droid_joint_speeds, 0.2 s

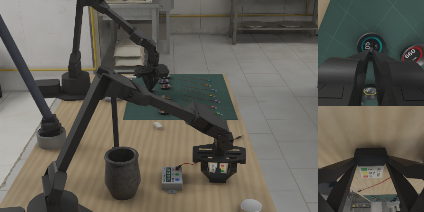R joints 13 29 93 23 51 -78, 521 -303 14, 9 34 -94, -97 22 -1, 49. L joints 12 11 119 -4 53 -48, 390 410 16, -4 7 -100, 89 46 0, 4. Camera 226 -1339 720, 10 91 -41, 99 -12 -1

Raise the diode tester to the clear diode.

[0.00, 0.00, -0.03, -0.03, 0.08, 0.04, 0.41, 0.00, 0.00, 0.00, 0.00, 0.11, 0.00, 1.00]
